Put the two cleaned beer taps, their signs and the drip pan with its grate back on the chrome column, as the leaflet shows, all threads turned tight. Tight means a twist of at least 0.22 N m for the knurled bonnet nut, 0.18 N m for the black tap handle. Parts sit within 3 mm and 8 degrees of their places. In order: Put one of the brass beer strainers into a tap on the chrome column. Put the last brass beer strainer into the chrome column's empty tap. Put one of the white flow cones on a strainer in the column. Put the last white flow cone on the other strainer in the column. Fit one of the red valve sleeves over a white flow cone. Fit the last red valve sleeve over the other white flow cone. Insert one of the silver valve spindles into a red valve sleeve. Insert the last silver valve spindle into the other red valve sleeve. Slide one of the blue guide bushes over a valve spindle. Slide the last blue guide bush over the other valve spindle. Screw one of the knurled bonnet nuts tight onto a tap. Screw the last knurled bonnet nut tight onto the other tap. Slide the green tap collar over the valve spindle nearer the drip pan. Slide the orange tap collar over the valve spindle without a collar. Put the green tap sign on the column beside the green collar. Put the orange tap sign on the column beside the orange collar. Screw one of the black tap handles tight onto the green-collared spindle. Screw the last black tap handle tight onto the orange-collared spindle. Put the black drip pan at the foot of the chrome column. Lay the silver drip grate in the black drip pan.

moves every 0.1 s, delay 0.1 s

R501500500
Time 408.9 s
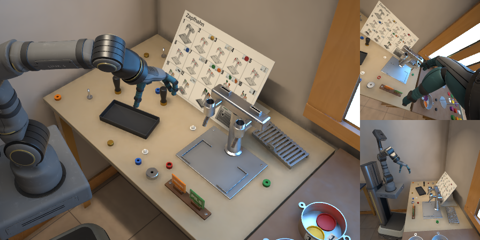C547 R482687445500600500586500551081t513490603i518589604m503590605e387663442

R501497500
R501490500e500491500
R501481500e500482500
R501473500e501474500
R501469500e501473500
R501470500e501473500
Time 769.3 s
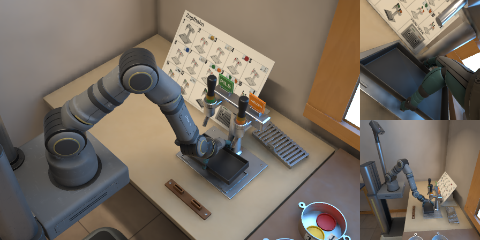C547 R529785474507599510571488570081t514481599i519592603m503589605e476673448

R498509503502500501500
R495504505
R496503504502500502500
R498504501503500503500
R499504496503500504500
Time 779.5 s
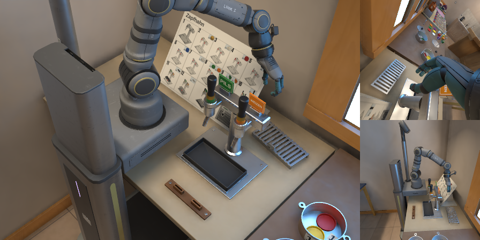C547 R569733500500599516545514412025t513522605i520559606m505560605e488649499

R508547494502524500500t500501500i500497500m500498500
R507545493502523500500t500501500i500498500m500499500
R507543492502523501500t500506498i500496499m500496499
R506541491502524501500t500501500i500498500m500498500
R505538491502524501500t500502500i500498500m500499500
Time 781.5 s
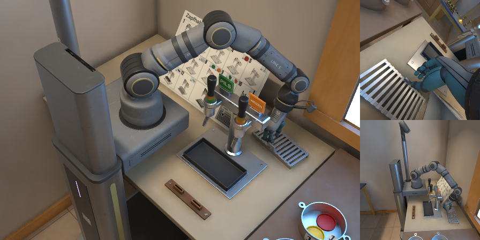C547 R578779490516598512422520441016t513525604i520553606m505554605e526682504

hold
hold
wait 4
R500499500
hold
hold
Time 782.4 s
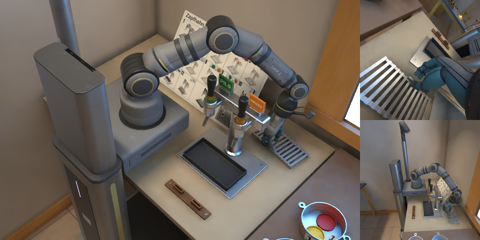C547 R578783490516598512421520441016t513525604i520553606m505554605e527684504

R500507500500501500500
R500515500
R500520500
R500518500
R500511501
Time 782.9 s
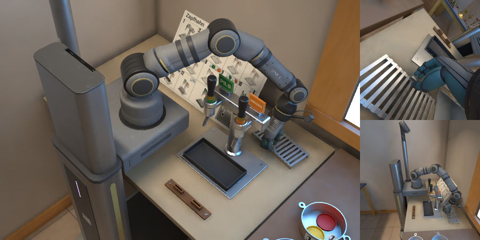C547 R578788490516598512421520442016t513525604i520553606m505554605e529687504

hold
hold
R500500500t500503500i500497500m500497500
Rt500505500i500494500m500495500
Rm500495500
Rt500505500i500494500m500495500
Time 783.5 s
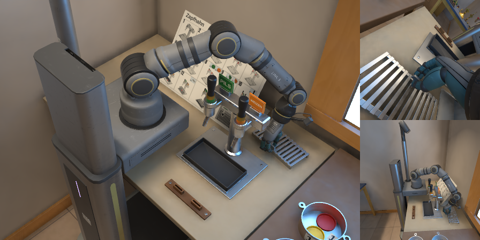C547 R577790490516598512421520442010t513528604i520550606m505551605e529688505

Rt500504500i500494500m500495500
Rt500501500i500494500m500495500
Rt500499500i500499499
Rt501509497i499495498m500497498
Rt502518493i498493496m499495496
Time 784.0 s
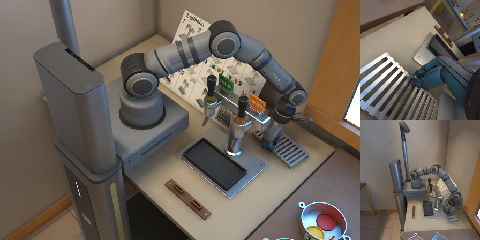C547 R577789490516598512421520442004t513528605i520544606m506545606e529688504

Rt502524490i498491496m499493495
hold
Ri497489495
hold
Rt502521491
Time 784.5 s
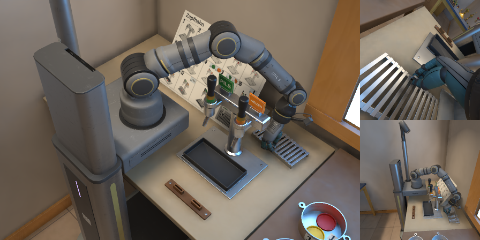C547 R577790490516598512421520442001t513531604i521544606m505545604e529688505

hold
hold
R500499500
R500497500
R500487500
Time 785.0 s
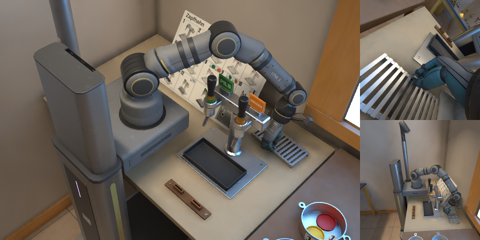C547 R577790490516598512421520442001t513531604i521544606m505545604e529688504

R501474499
R505458497502500499500
R508446493504499499500
R513438489507498498500
R515435486509497497500
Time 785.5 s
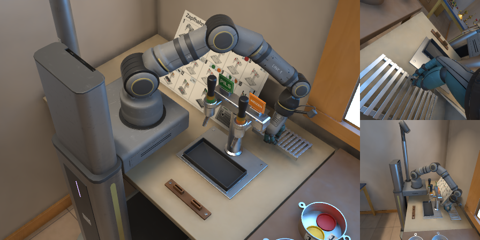C547 R579775488517597515421522442001t512531604i521544605m505545604e525679502

R514433487509495497500
R510432489508493497500t504522491e483475482
R502431494506491498500
R493431499504488499500
R483434507501486500500
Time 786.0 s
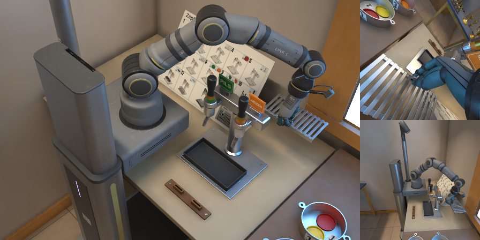C547 R583746484519594527428532438001t512531604i521544605m505545604e516667496

R474438514499484500500
R466445522497483501500
R461450528497482502500
R457457533497482502500
R454462537497482502500
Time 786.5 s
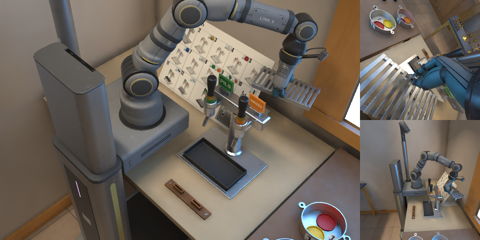C547 R570721492511595529445530422001t512531604i521544605m505545604e498654499

R452469540496482502500
R450476542496482502500
R449484544496483501500
R448491545497483500500
R447498546497483499500
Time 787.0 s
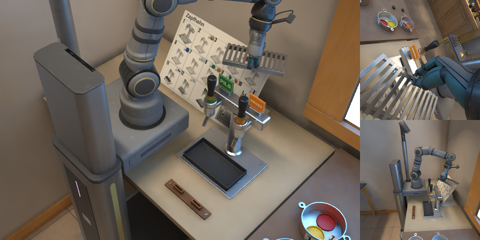C547 R549710509503597525467524409001t512531604i521544605m505545604e479647498

R446503546497484499500
R446507546497484498500
R448510545498485498500
R453511541499486498500
R460511534499488498500
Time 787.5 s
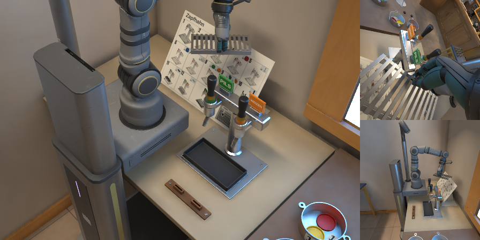C547 R527712529500598521491520403001t512531604i521544605m505545604e468647494

R475507522
Rt505522490i496489495m499493497
R498500503
hold
hold
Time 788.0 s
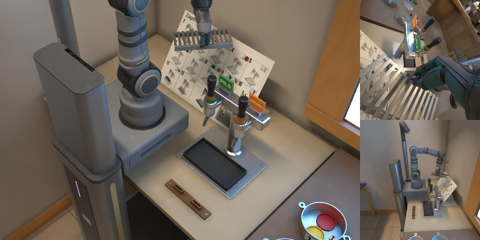C547 R518714536500598520499520402001t513531604i521544606m505545605e466647494

B497500500
B488502500
B475504500
B461506500
B449507500
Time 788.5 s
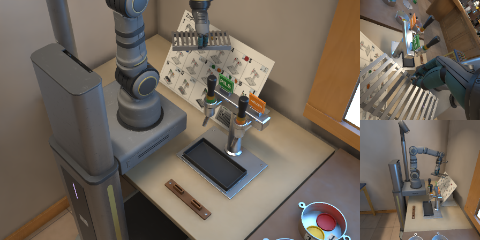C547 R513714533500598519499519402001t513531604i521544606m505545604e459647489

B440508500
R499499498 B435509500
B433509499
B434509499
B438509500
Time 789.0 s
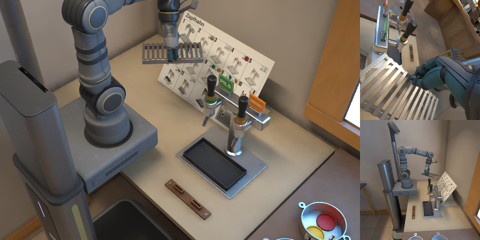C547 R487714514500598520499520402001t513531604i521544606m505545605e433647470

B446508500
B456506500
B467504500
B481502500
hold
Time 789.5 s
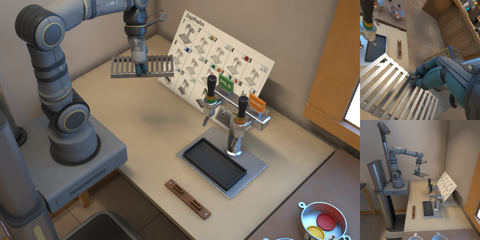C547 R468714500500598520499520402001t513531604i521544606m505545605e417647458

hold
hold
Rt504522491i496487495m500494498
hold
hold
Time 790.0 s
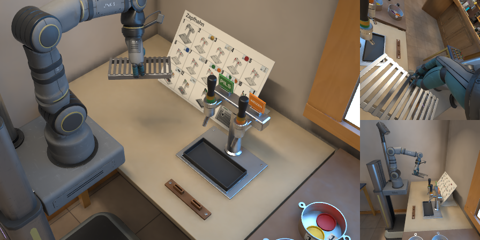C547 R468714500500598520499520402002t513531604i520545606m505545605e417647458

hold
R505513501503499502500
R509527502505497504500
R514544503507496506500
R517552505508496507500
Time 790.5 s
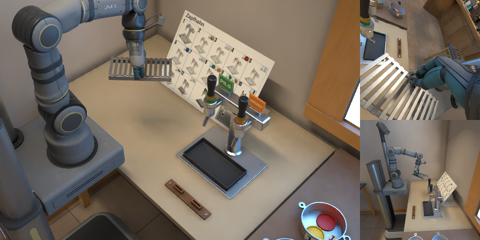C547 R470720500497597523500523403001t513531605i518545606m505545605e419647460

R517558507507496507500t503522490i498487494
R517559509505497505500
R516559512503498503500
R515559514
R513559516500501499500
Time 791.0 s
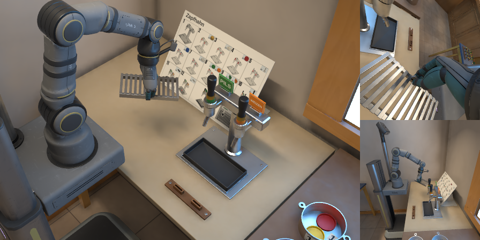C547 R476745504488595530502530405001t513532604i517545606m505545605e434650470

R511559517498502497500
R509559518494504493500
R507557518492505491500
R504550514493504491500
R503539509495503493500
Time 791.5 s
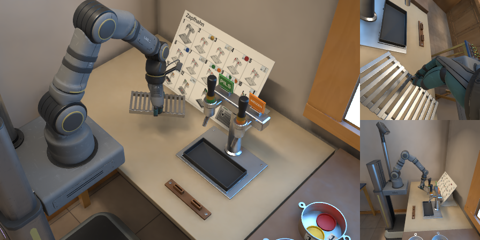C547 R481770511495597523500523403001t513532604i517545606m505545605e448661487

R502523503t502521490
R501510501
hold
hold
hold
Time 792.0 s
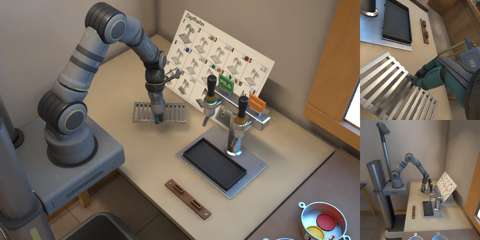C547 R481778513500598520499520402001t512531604i517545606m505545605e450665491

R500500499
R500502499
R500505499
R501506500
R501506500
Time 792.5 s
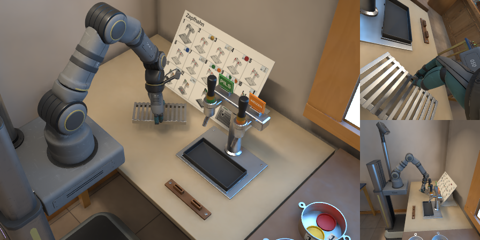C547 R481780513500598520499520402001t512531604i517545606m505545605e451666492

R501506500
R500506500
R500506500t502521491i500488495
R500506500
R500505500
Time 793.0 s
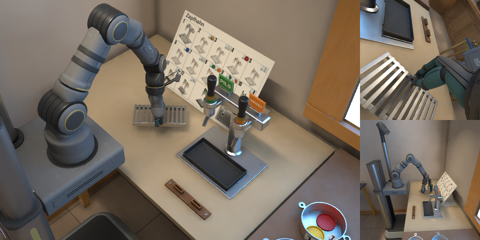C547 R481783513500598520499520402001t512531604i519545606m505545605e452668493

R500505500
R500506499
R501506499
R501506499
R501505500
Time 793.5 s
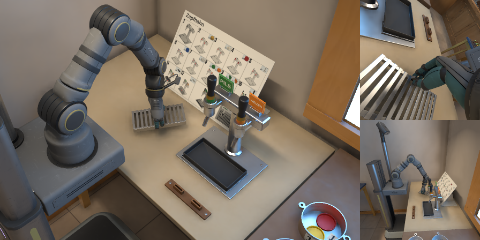C547 R481785513500598520499520402001t511531604i521544606m505546606e453669494

R500506500
R500506500m500492496
R500506500
R501506500
R501506499e505505500
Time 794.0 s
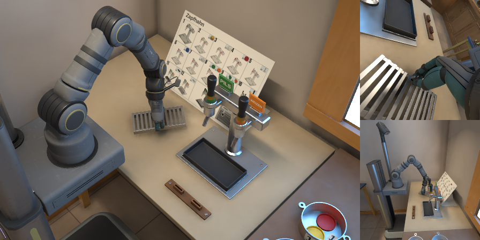C547 R481788513500598520499520402001t511531604i521544606m506546605e453671496

R501505499
hold
R500499500
Rt504522491
hold
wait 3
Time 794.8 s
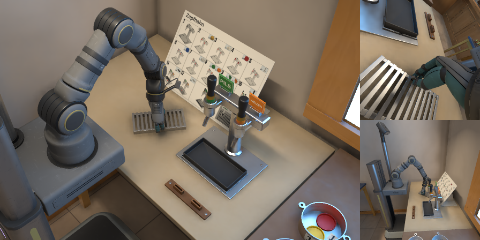C547 R481789513500598520499520402001t512531604i521544606m506546605e454672495

Rt503521491m499493497
R500500500t502510497i498495498m499497499
Rt500499500i500501500m501500500
Rm500501500
Rt500499500i500502500m500502500
Rt500499500i500502500m500503500
Rt500497500i500504500m500504500
Rt500494500i500508500m500506500
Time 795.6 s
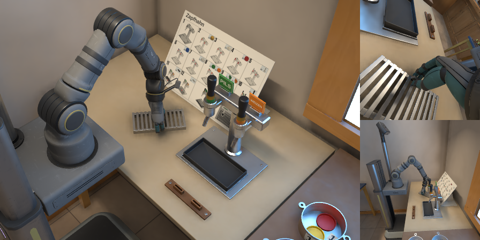C547 R481790513500598520499520402008t512528605i521547606m506549605e454672495

hold
Rt501498500i499505500
hold
hold
hold
R501492499
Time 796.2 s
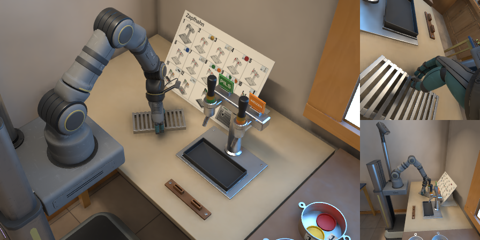C547 R481790513500598520499520402017t513524605i520554606m506554605e454672495

R501481499
R504474500500496500500
R509474501501489501500
R514482502502483501500
R518490502503479502500
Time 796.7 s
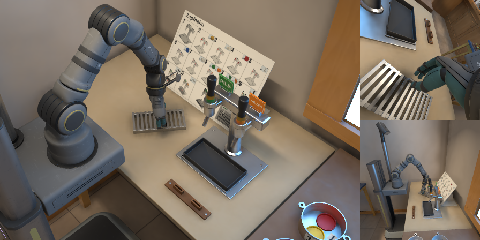C547 R484781513498598521509521403017t513524605i520554606m506554605e452667491

R518496502504477502500
R519499503504476502500
R518500503504476502500
R518501503503476501500
R518501502503476501500
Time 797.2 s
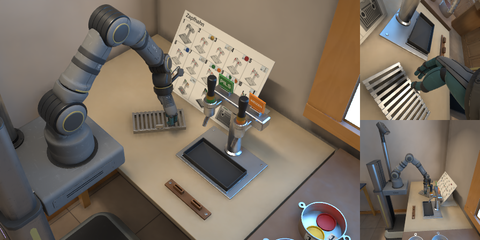C547 R491780514487596524541527413017t513524605i520554606m506554605e453666488

R517501503502476501500
R516501503502476502500
R515500503502476502500
R514499502502476501500
R513498503502476500500
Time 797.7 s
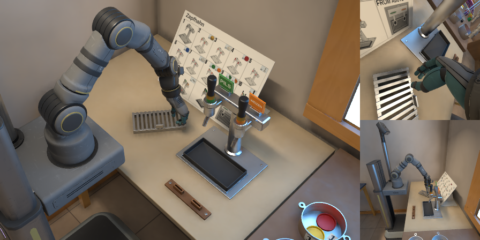C547 R497780515476595520568531434017t513524605i520554606m506554605e456666486

R511497503502476500500e506498490
R509497503502476500500
R508497502501476500500
R506497502501476499500
R504497503501476499500
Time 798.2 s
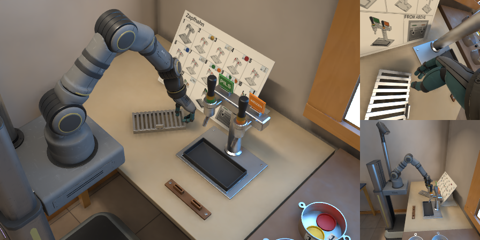C547 R501779516471595512587532463017t513524605i520554606m506554605e458665482

R502497503502476499500
R501497502502476498500
R499498502502476498500
R497499502501476497500
R495500503502477497500
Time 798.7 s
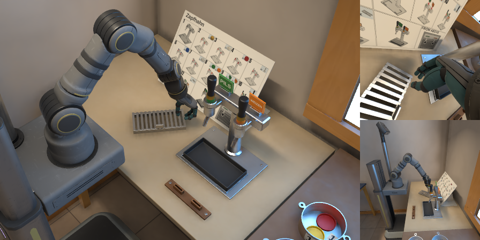C547 R501778517471596503595530497017t513524605i520554606m506554605e457663479

R493501503502476497500
R492501502502476497500
R491501501502476496500
R490501501502477496500
R490501501502479496500
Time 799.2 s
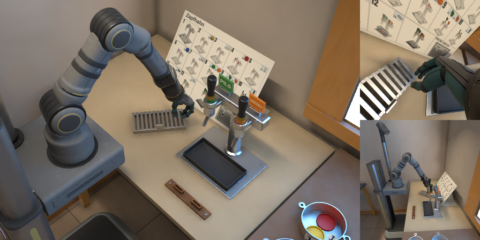C547 R498779518476597496592524532017t513524605i520554606m506554605e454662480

R491501501502482497500
R491501500502484497500
R492500500503485497500
R492499500503483496500
R492498499504481495500
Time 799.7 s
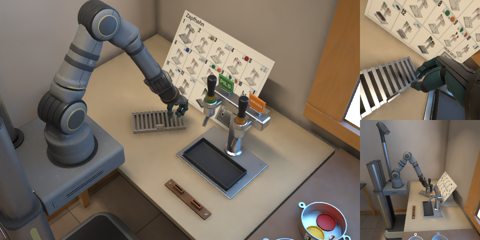C547 R494779518482598494582518555017t513524605i520554606m506554605e445661490

R491499498504478495500
R490499498504477495500e493502507
R490498497505477495500
R489498497505477495500
R490497496506477495500
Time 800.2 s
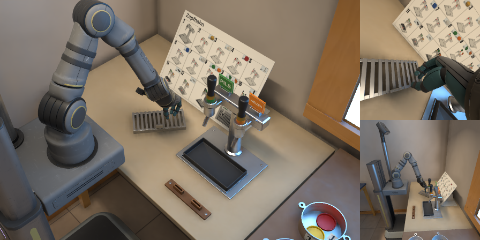C547 R490779517492600497560508580017t513524605i520554606m506554605e442662493

R490497496506477495500
R491497495507478496500
R491497495507478496500
R493498496506482497500
hold
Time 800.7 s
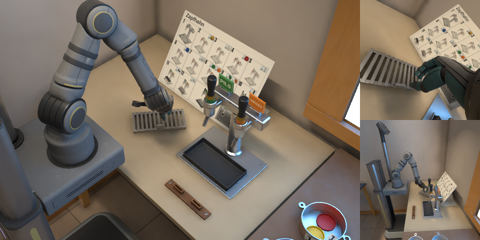C547 R486777516499600504531496595017t513524605i520554606m506554605e445663491

hold
hold
R500500500500499500500
R498499498502492499500
R495498496505485499500
R493497494507480498500
